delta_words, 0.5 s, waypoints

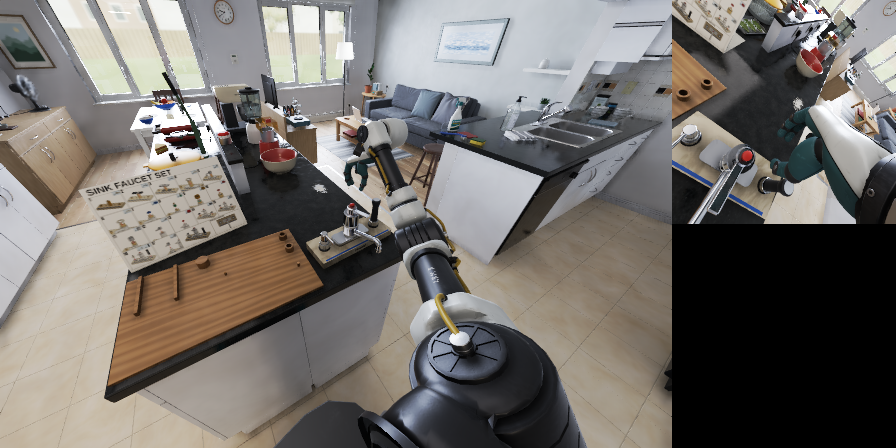R 70 386 698, 0 100 0, -64 0 77, 37, tips 15 21 124, 24 72 125, 7 73 125, -10 40 66, -21 39 59. Base. Head -42 38. Camera 624, 0 63 78, 100 0 0

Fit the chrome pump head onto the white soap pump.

done
